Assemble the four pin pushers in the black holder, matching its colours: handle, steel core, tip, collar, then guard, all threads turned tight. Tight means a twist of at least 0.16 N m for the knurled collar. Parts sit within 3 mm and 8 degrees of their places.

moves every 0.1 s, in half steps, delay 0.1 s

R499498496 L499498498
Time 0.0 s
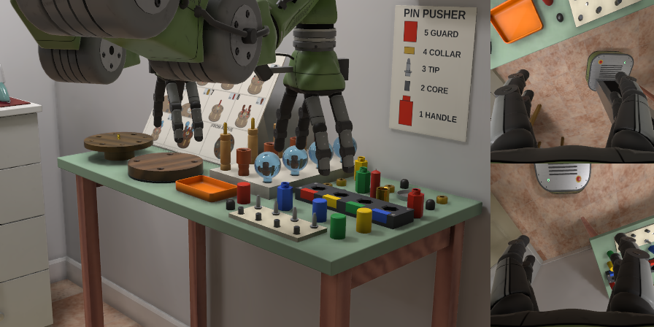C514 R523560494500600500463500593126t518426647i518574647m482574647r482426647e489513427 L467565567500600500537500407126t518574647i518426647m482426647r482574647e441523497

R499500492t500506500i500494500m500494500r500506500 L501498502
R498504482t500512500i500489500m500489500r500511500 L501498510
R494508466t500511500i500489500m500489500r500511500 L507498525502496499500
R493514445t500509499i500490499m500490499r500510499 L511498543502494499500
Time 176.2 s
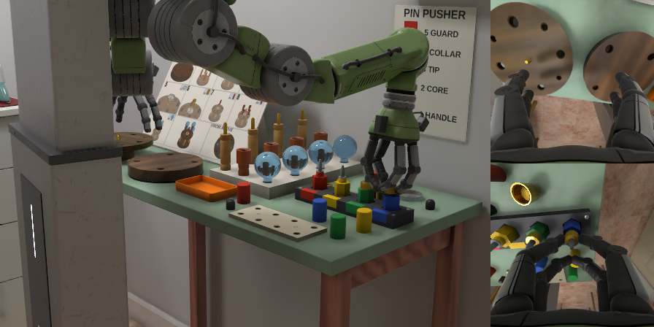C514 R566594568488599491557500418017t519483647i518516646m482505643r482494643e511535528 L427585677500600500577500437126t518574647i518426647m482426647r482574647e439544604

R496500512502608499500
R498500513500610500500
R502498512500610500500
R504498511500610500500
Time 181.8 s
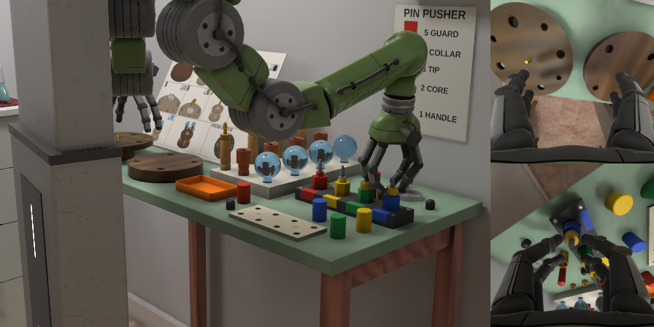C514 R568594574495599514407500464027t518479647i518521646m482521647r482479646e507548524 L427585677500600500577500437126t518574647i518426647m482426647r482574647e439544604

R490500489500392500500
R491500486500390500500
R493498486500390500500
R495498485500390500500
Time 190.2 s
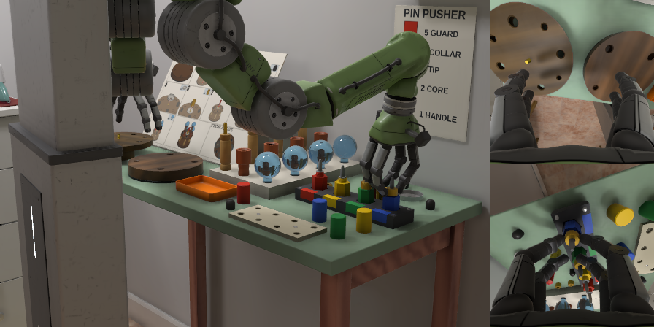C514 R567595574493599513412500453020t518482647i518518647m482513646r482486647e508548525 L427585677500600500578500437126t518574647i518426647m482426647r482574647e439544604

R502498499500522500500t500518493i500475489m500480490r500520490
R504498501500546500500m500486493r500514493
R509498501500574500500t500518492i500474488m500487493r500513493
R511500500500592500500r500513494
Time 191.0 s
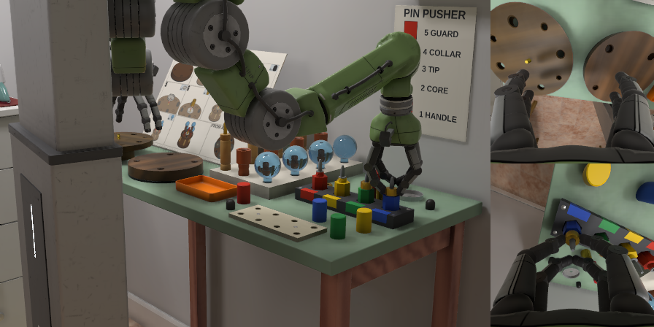C514 R571595574507599513412500548017t518484647i518517647m482505643r482494643e506552523 L427585677500600500578500437126t518574647i518426647m482426647r482574647e439544604

R507500489500602500500
R506498487500602500500
R504498486500600500500
R500498487500600500500
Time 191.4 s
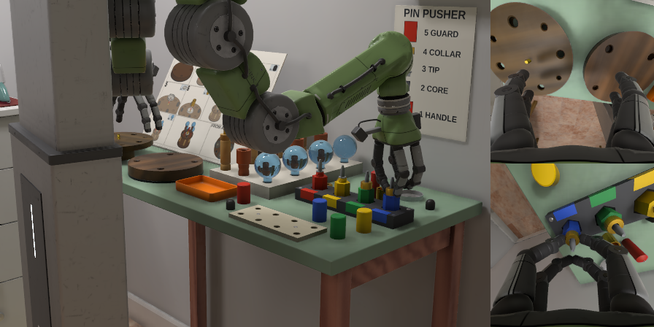C514 R573595571514599505470500595017t518484647i518517647m482505643r482494643e505554524 L427585677500600500577500437126t518574647i518426647m482426647r482574647e439544604

R497500486500602500500
R497500486500600500500i500476490m500487494
R495500487500600500500
R492498488500600500500t501514494i500482493m500490495r500510495
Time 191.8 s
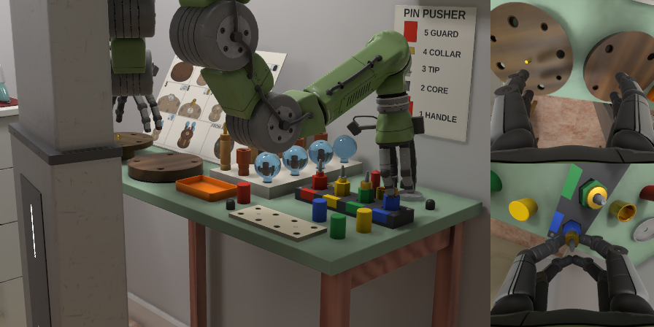C514 R573595568514599494543500590017t517484647i518516646m482505643r482494643e506554526 L427585677500600500577500437126t518574647i518426647m482426647r482574647e439544604

R491498493500584500500t501505498i500494498m500497498r500503498
R494500494500562500500t501499500i500501500m500501500r500499500
R494500496500534500500t501499500m500501500r500499500
R496500499500512500500t501499500i500502500m500502500r500498500
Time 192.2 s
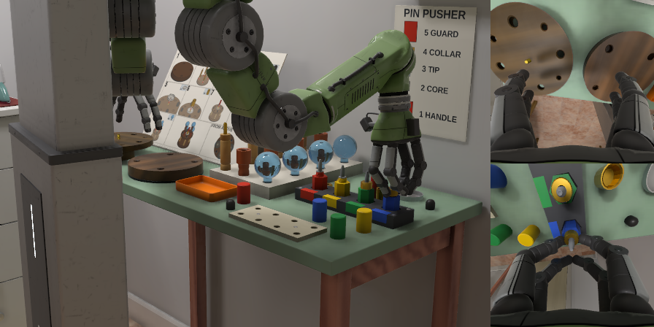C514 R572595566508599488584500554020t516482647i518517646m482507643r482493643e509554528 L427585677500600500577500437126t518574647i518426647m482426647r482574647e439544604

Rt500498500i500502500m500502500r500498500
Rt501495500i500505500m500507501r500493501
Rt501496499m500510502r500490502
Rt501499499i500502500m500510502r500490502
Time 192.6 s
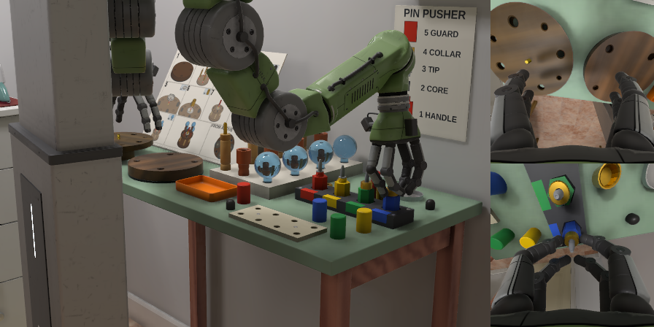C514 R572595567508599487585500553027t517478647i518521646m482511644r482489644e509554528 L427585677500600500578500437126t518574647i518426647m482426647r482574647e439544604

Rm500508502r500493502
R499498498500496500500t501501500r500495501
R499498496500494500500t501502500i500497500m500499501r500501501
R499498496t501505500i500495500m500497501r500503501
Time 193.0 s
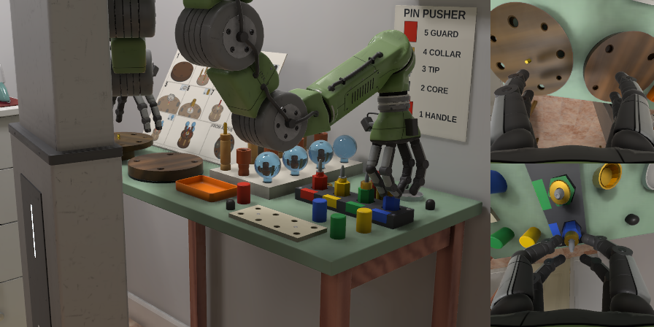C514 R572595567508599487584500554028t518478646i518522646m482520646r482480646e509554528 L427585677500600500578500437126t518574647i518426647m482426647r482574647e439544604

Rm500496500
Rt500505500i500495500m500495500r500505500
Rt499500500i500499500m500495500r500506500
Rt500499500m500495500r500506500
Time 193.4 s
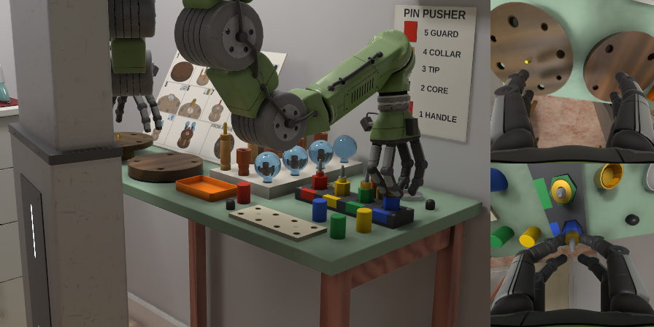C514 R572595566508599487584500555020t519482647i518518647m482516647r482484647e508554528 L427585677500600500577500437126t518574647i518426647m482426647r482574647e439544604

Rm500495500r500505500
Rt500515495i500480492m500483492r500517492
Rt500528486i500463479m500467479r500533478
Rt500536478i500453466m500460467r500540467
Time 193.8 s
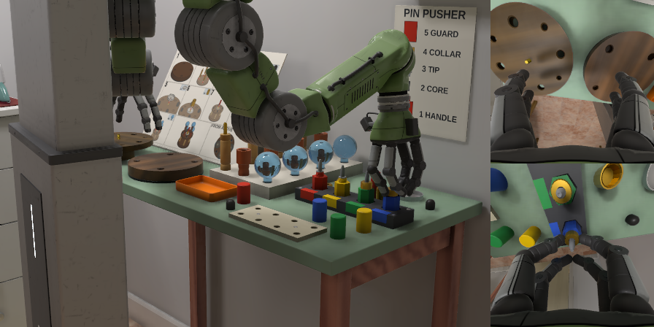C514 R572595566508599487584500555017t518484646i518517646m482506644r482495644e508554528 L427585677500600500577500437126t518574647i518426647m482426647r482574647e439544604

Rt500534479m500464471r500537470
Rt500534479i500453466m500463471
Rm500464472
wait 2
R497498499500514500500
R497498497500528500500
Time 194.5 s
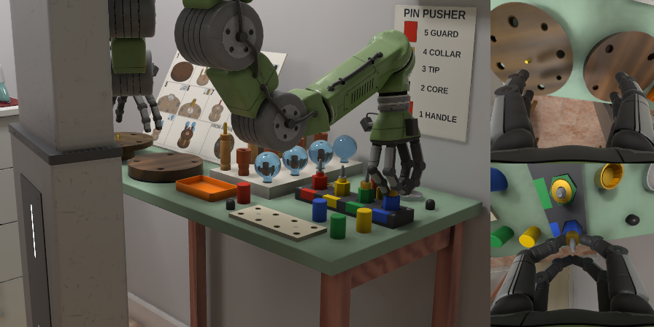C514 R572595566508599487584500554015t518485646i518516646m482505643r482496643e508554528 L427585677500600500577500437126t518574647i518426647m482426647r482574647e439544604

R496498495500538500500
R494498496502542499500
R496498495500536500500
R496498495500528500500
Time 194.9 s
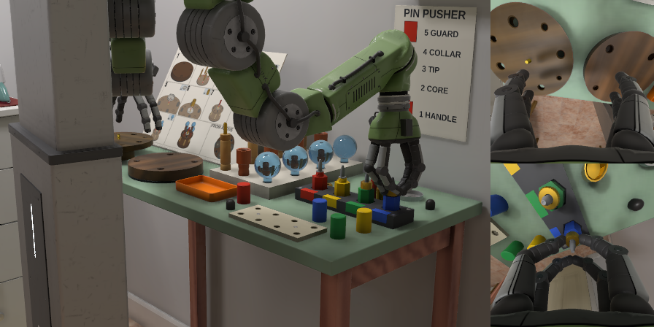C514 R570595566505599486596500529015t517485646i518516646m482505643r482496643e509553528 L427585677500600500578500437126t518574647i518426647m482426647r482574647e439544604

R499498496500518500500
hold
hold
Rt502527486i499462478m500471481r500529480
Rt501510497i500485495m500489495r500511495
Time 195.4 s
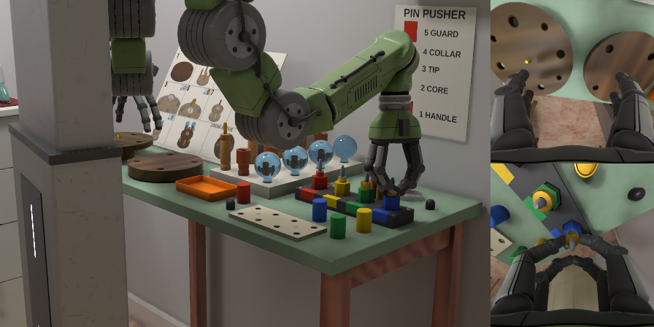C514 R570595566503599485598500520015t517485646i518516646m482505643r482496643e510553529 L427585677500600500578500437126t518574647i518426647m482426647r482574647e439544604

Rt500499500i500500501m500500501r500500501
Ri500501500m500501500r500499500
Rt500499499i500502499m500501499r500499499
Rt500499499i500502499m500501499r500499499
R497500499t500497499i500504499m500503499r500497499
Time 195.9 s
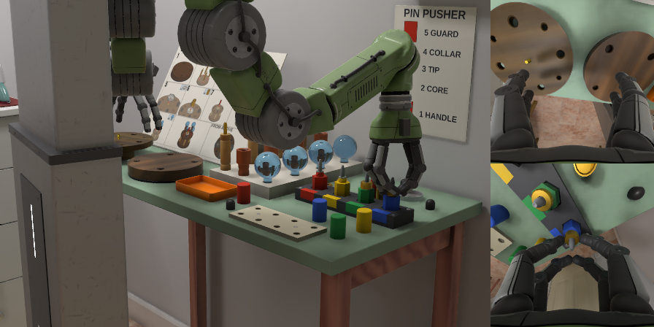C514 R570595566503599485598500519021t517481646i518519646m482507643r482493644e510553529 L427585677500600500577500437126t518574647i518426647m482426647r482574647e439544604

Ri500503500
Rt501498500i500501500m500506501r500494501
Rt501500501i500500501m500509503r500491503
Rm500509503r500490503
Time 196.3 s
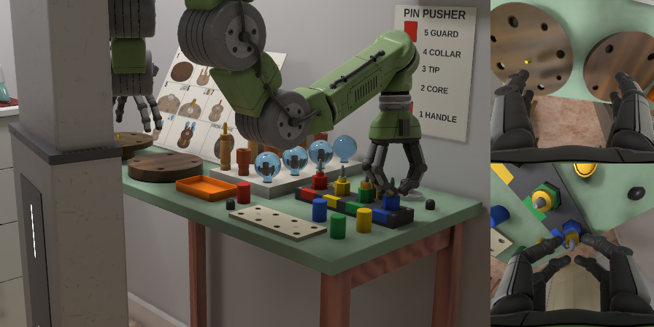C514 R570595566503599485598500519027t517479646i518521646m482512643r482489644e510553529 L427585677500600500577500437126t518574647i518426647m482426647r482574647e439544604

Rt501500501m500507502
Rr500495501
Rm500503501
hold
R499498498e503510503
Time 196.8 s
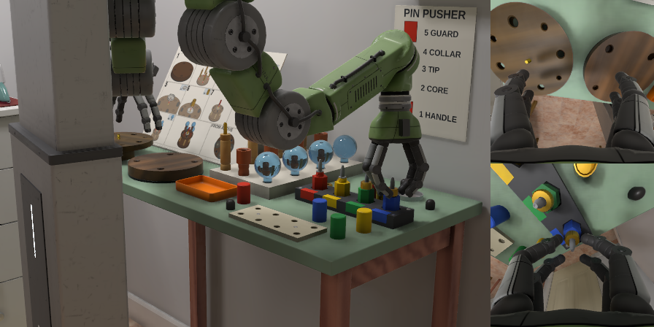C514 R570595566503599485598500519026t518479647i518521646m482520646r482480646e510553529 L427585677500600500577500437126t518574647i518426647m482426647r482574647e439544604

R499490498
R499480498
R499464498
R498456501t500503500i500498500m500497500r500502500
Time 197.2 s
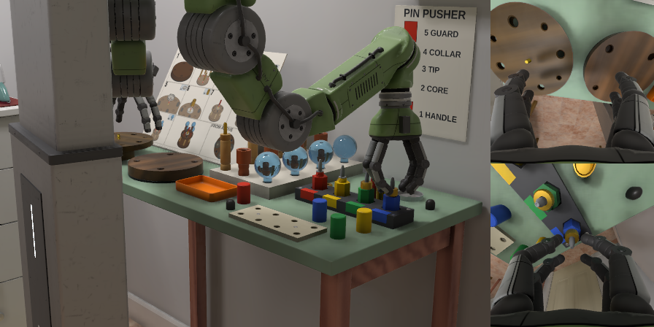C514 R570593566503599485598500519026t518479647i518521646m482521647r482479646e511554529 L427585677500600500578500437126t518574647i518426647m482426647r482574647e439545604

R496462512502496499500t500505500i500495500m500495500r500504500
R490476527503490501500t500505500m500495500r500504500
R488488551501484502500t500505500i500495500m500495500r500505500
R485494571500478500500t500505500i500495500m500495500r500505500
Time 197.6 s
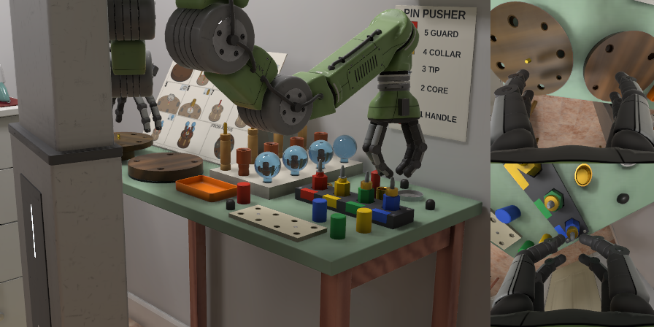C514 R569585569503599486597500522018t518483647i518517646m482517647r482482646e511547530 L427585677500600500578500437126t518574647i518426647m482426647r482574647e439545604

R480500583502472499500t500505500i500495500m500495500r500505500
R480502588503466501500t500505500i500495500m500495500r500505500
R480502588504464501500t500505500i500495500m500495500r500505500
R480504583504464501500t500505500i500495500m500495500r500505500
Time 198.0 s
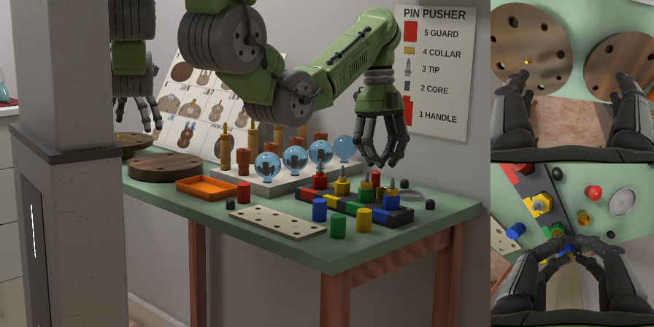C514 R566585587506599487591500542007t518489647i518512647m482512647r482488646e514546540 L427585677500600500577500437126t518574647i518426647m482426647r482574647e439545604

R482506581503464501500t500505500i500495500m500495500r500505500
R482508581503464501500i500495500m500495500r500505500
R482514581504466501500t500504498i500494498m500494498r500505498
R482520581504466501500t500508496i500489495m500489495r500510495
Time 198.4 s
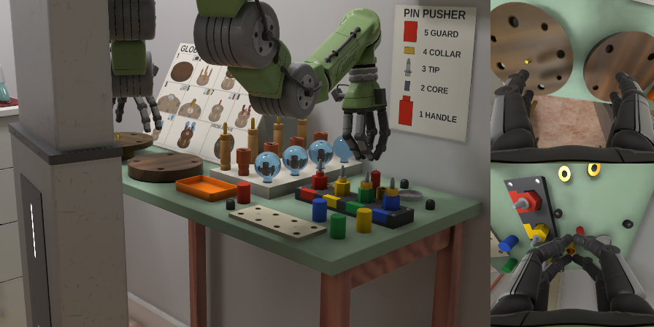C514 R562587606508599490576501565000t518494647i518508647m482507647r482493647e515545550 L427585677500600500577500437126t518574647i518426647m482426647r482574647e439545604

R481528579503466501500t500505498i500493497m500494497r500506497
R483538572503470501500r500505498
R487546553504476501500
R491548535504480501500i500494498
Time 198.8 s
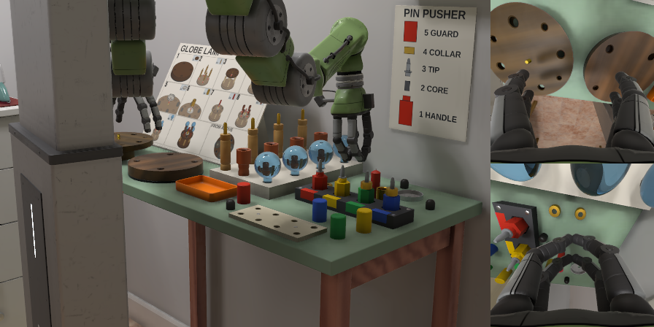C514 R558593623509599492558501582000t518495647i518507647m482506647r482493646e516541561 L427585677500600500577500437126t518574647i518426647m482426647r482574647e439545604

R497540516504488501500
R499526503503494501500t500504498
R501512496i500494497m500495498r500504498
R501502497i500495497
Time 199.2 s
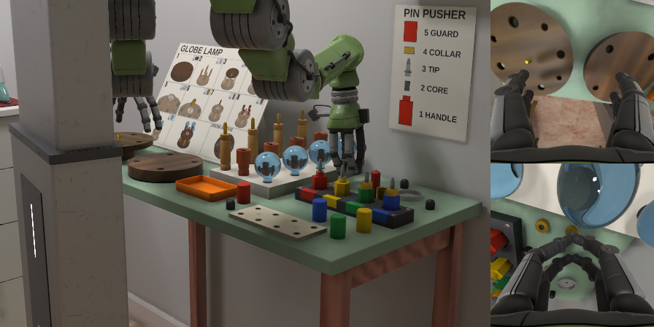C514 R557602629509599495549501587000t518495647i518507647m482506647r482493646e516540563 L427585677500600500577500437126t518574647i518426647m482426647r482574647e439545604

R499500498502500499500
Rt500503498
Rm500496498
R501504496
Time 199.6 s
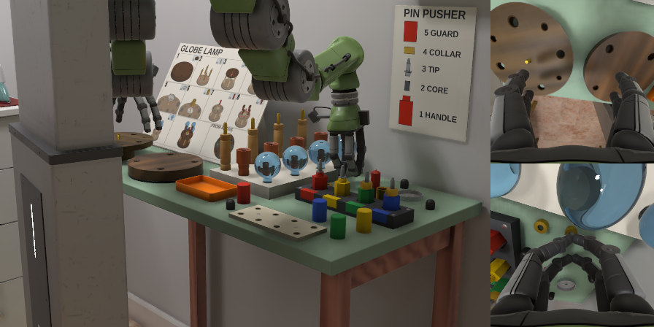C514 R557602629509599495549500587000t518495647i518507647m482506647r482493646e516540563 L427585677500600500577500437126t518574647i518426647m482426647r482574647e439545604

R501510496
R501512496
R499510498
R499508498i500496498
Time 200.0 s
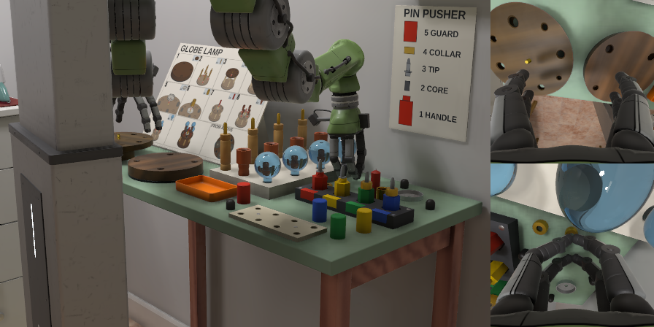C514 R557604629509600495549500587000t518495646i518507646m482506647r482493646e516541563 L427585677500600500577500437126t518574647i518426647m482426647r482574647e439545604

R499508496t500509496i500487494m500487494r500512494
R499508492t500522487i500470481m500470480r500530481
R502508487t500532477i500457465m500457464r500543465
R503508480t500533476i500456463m500457462r500544463
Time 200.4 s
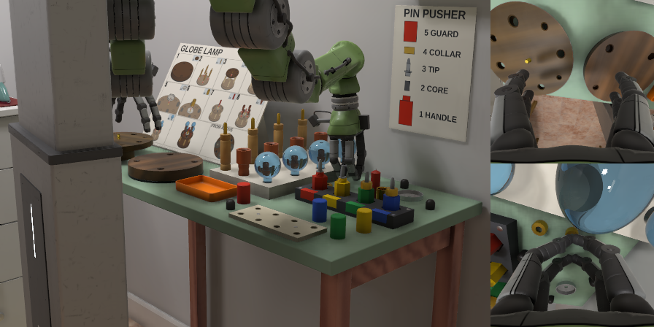C514 R557605629509600496548499587000t518496646i518506646m482504646r482494645e516541563 L427585677500600500577500437126t518574647i518426647m482426647r482574647e439545604

R504506475t500531477r500543464
R502506476i500455463
R502506480t500531478m500456463
R502506487
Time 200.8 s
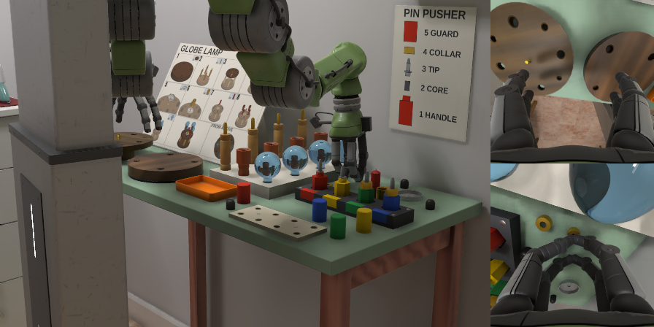C514 R558605625509600496549499587000t519498644i518507645m482504645r482495645e516543560 L427585677500600500578500437126t518574647i518426647m482426647r482574647e439545604

R499504492
R500500494
R498494494
R499494496
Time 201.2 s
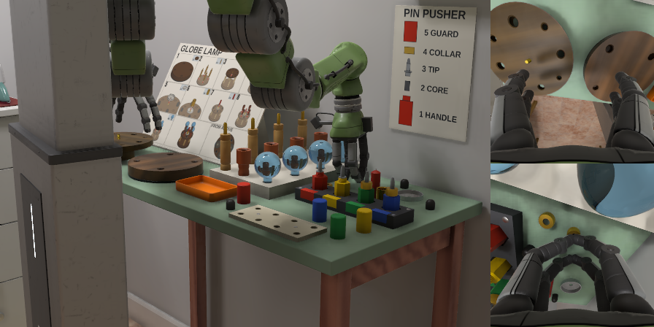C514 R558605624509600496549500587000t519498645i518507646m482504645r482495645e516543559 L427585677500600500577500437126t518574647i518426647m482426647r482574647e439545604

hold
hold
Rt500531477
hold
R499494498500498500500
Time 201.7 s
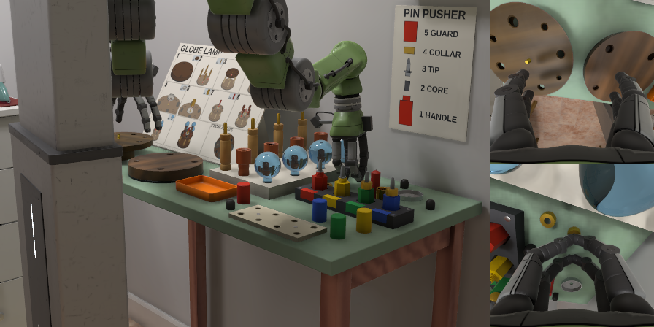C514 R558604624509600495549500587000t519498645i518506646m482504645r482495645e515544559 L427585677500600500577500437126t518574647i518426647m482426647r482574647e439545604

R499490498500496500500t500529479i500458466m500459466r500540467
R499492498499490498500t500523485i500464475m500466475r500533476
R499496498499484496500t500519488i500469480m500471480r500528481
R500498500498482494500t500509492i500480487m500482487r500517488
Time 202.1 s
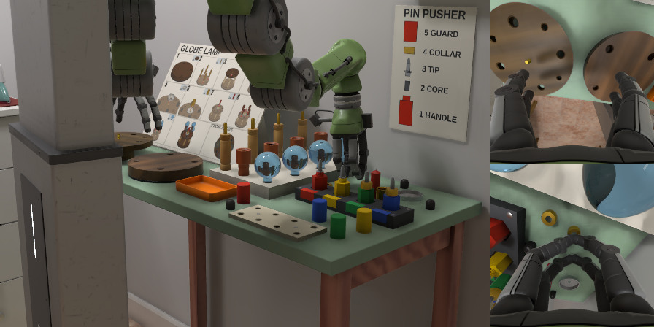C514 R558603624510599495544500590000t519497645i518507646m482504646r482495645e515543559 L427585677500600500577500437126t518574647i518426647m482426647r482574647e439545604

R500498500498484494500t500490499i500503498m500504498r500496498
R500498500499488496500t500478501i500520501m500521501r500480501
R500498500499492498500t500478502i500522503m500523502r500478503
Rt500486502i500517503m500517502r500483503
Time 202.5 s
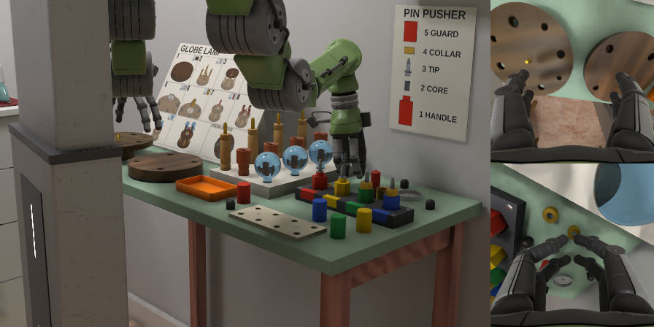C514 R558603625514599495534500594018t519482645i518515645m482515645r482485645e514544559 L427585677500600500577500437126t518574647i518426647m482426647r482574647e439545604

R499500496500498500500t500496501i500507501m500507501r500493501
Rt500501500i500501500m500501500r500499500
Rm500499500r500501500
R499498498i500499500
Rt500501500i500499500
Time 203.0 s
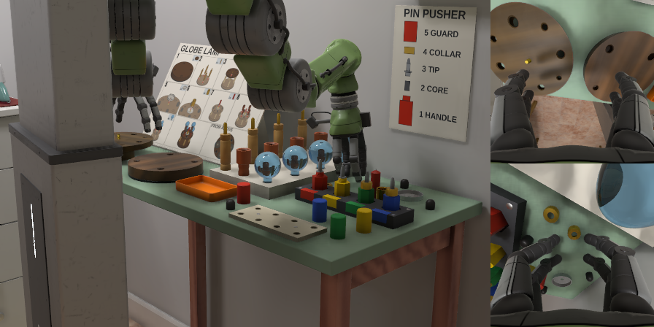C514 R558603625514599495532500595035t519474646i518526647m482526646r482474647e514544559 L427585677500600500577500437126t518574647i518426647m482426647r482574647e439545604

R500502500i500499500m500499500r500501500
R501506502i500499500r500501500
R501512502t500501500i500499500m500499500
R501516502i500499500m500499500r500501500
R498516501i500499500m500499500r500501500
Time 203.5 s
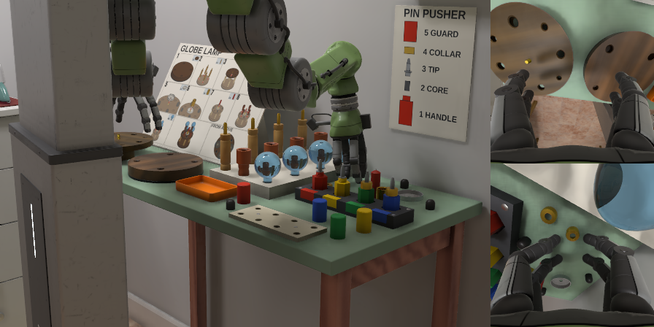C514 R558605625514599495532500595033t519475646i518525647m482525646r482475647e514543560 L427585677500600500577500437126t518574647i518426647m482426647r482574647e439545604

R499510498t500501501i500497500m500498500r500503500
R499506498t500507501i500492500m500493500r500508500
Rt500511500i500488500m500489500r500512500
R499502496t500504500i500498500m500497500r500502500
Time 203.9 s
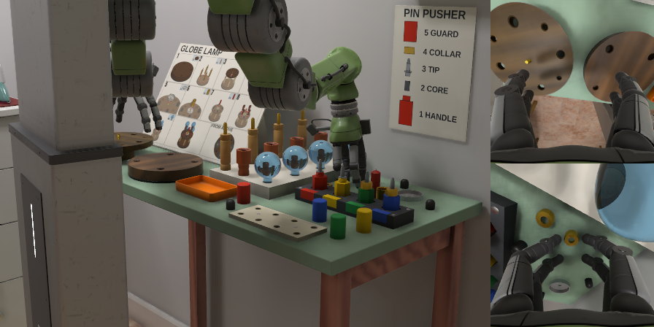C514 R559607626514599495532500595028t519478647i518522647m482522646r482479647e515543560 L427585677500600500577500437126t518574647i518426647m482426647r482574647e439545604

Rt500506497i500489496m500491497r500509496
Rt500512495i500481492m500485493r500516493
Rt500516493i500476489m500480491r500520491
hold
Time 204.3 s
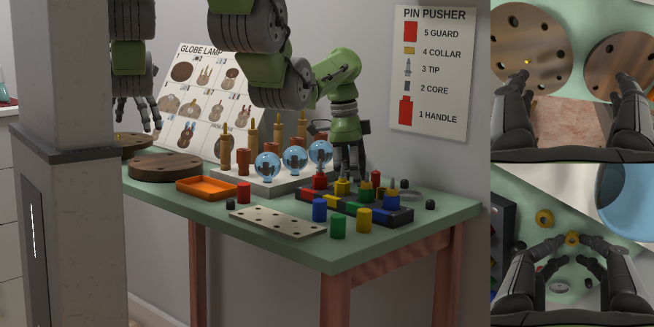C514 R558608626514599496532500595018t519483646i518517646m482510644r482491643e515543560 L427585677500600500578500437126t518574647i518426647m482426647r482574647e439545604

Rt500517493i500477490r500511495
hold
hold
R499494498499496498500
R501488496499486498500
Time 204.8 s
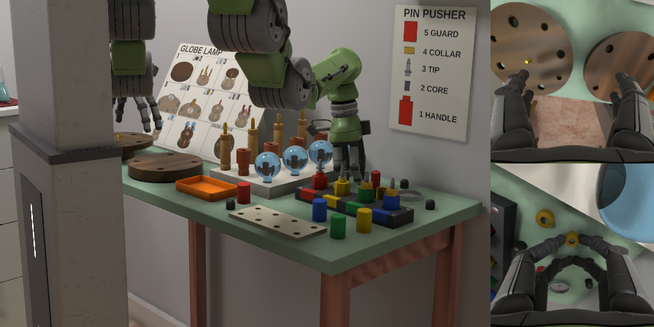C514 R558608626514599495532500595017t519484646i518516646m482506642r482495642e515543560 L427585677500600500577500437126t518574647i518426647m482426647r482574647e439545604

R502482493502468499500t500511496i500483494m500495499r500504499
R505478490502450499500t500507498i500489497m500501501r500499501
R505476485500432500500t500508497i500488496m500499500r500501500
R506476481500418500500t500510497i500485495m500497499r500503499
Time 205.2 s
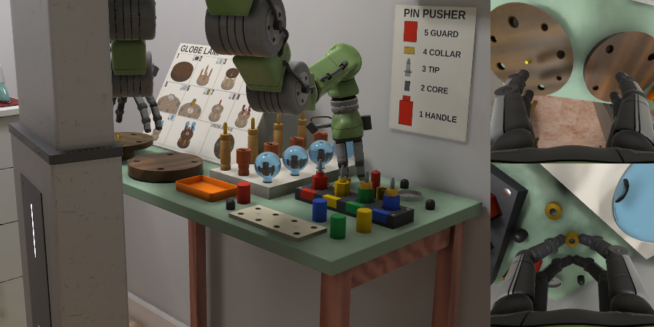C514 R559605625515599499510500600018t519483646i518517646m482507643r482494643e514545557 L427585677500600500577500437126t518574647i518426647m482426647r482574647e439545604

R502476482500410500500t500512495i500483493m500494497r500506497
R498478484500410500500t500514495i500480492m500492496r500508496
R497480484500410500500t500515494i500478491m500490495r500510495
R493482486499408498500t500516493i500476489m500488494r500511494
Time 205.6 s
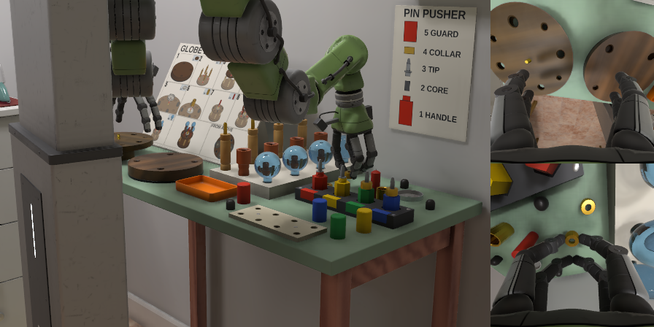C514 R560600622513599509447499585017t519483646i518517646m482507643r482494643e513548551 L427585677500600500578500437126t518574647i518426647m482426647r482574647e439545604

R488482485499408498500
R488482483498410501500m500489495
R486484484498410501500
R485484482500408500500
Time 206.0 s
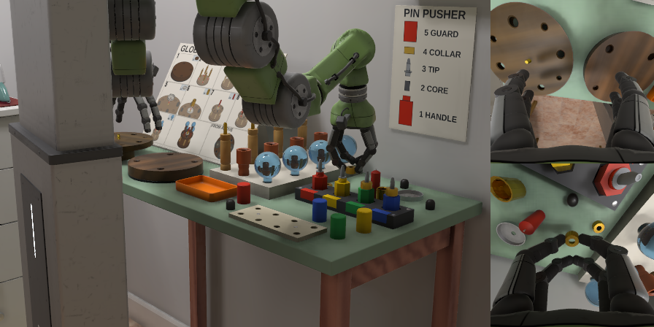C514 R557596619505599514405500532017t519484646i518516646m482506642r482495642e513548547 L427585677500600500577500437126t518574647i518426647m482426647r482574647e439545604

R484484480500408500500
R483484481500408500500
R482484479500408500500
R484484478500410500500
